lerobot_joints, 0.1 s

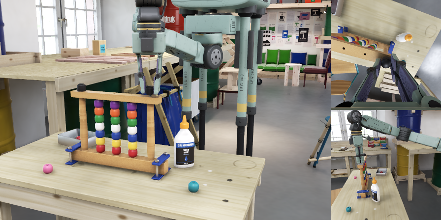R joints 22 105 -81 52 -83 107 -167, 867 51 255, -1 0 -100, -33 95 0, 24. Torso joints 612. Camera 1731 499 414, -88 -41 -23, -42 91 0
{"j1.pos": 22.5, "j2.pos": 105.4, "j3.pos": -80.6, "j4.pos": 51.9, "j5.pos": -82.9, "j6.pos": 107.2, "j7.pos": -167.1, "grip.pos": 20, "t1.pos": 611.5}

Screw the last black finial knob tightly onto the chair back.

{"j1.pos": 22.8, "j2.pos": 105.3, "j3.pos": -80.7, "j4.pos": 52.7, "j5.pos": -83.3, "j6.pos": 106.6, "j7.pos": -166.8, "grip.pos": 1, "t1.pos": 611.5}
